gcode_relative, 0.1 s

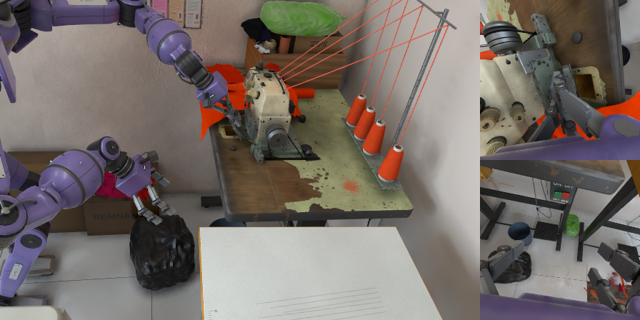R 570 -238 703, 69 -3 -73, -4 -100 0, 128. L 808 21 829, 67 -6 -74, -74 7 -67, 0. Camera 531 -1216 1640, 19 77 -62, 98 -16 11

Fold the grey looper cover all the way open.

T2 G91 G1 X-2.6 Y0.4 Z-3.3
